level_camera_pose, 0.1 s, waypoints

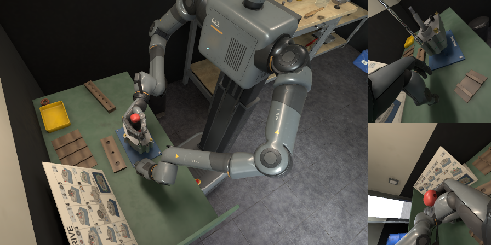R -84 672 416, 50 -2 -86, -79 40 -47, 5, tips 16 35 124, 24 56 125, 6 56 125, -14 62 121. L -59 927 366, 0 100 0, 79 0 -62, 58, tips 16 -9 124, 27 -84 125, 6 -84 125, -13 -40 67. Base. Camera 1807, 8 82 57, 99 -10 0
R479668354550498414421540453005t500500500i500500500m500500500r500500500 L485732341500600500579500438058t500500500i500500500m500500500r500500500 B500500500

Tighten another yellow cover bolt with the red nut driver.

R478668354538499407416541465002t501502500r500499500 L485732341499600500579501438058i501500500
